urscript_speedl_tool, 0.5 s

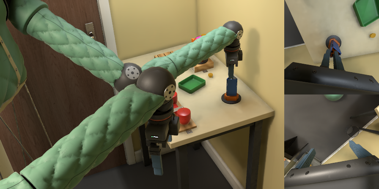R -21 686 707, 0 100 0, 24 0 97, 110. L 289 932 1418, 0 100 0, 12 0 99, 13. Base. Camera 1072, -6 57 82, 99 11 0

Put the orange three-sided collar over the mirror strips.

speedl(in_tool([0.000, 0.000, 0.000, 0.00, 0.00, 0.00]), a=5) # right
rq_move(0) # right
speedl(in_tool([0.184, 0.088, -0.027, -0.01, -0.01, 0.16]), a=5) # left
rq_move(98) # left
set_base([0.000, 0.000, 0.000])
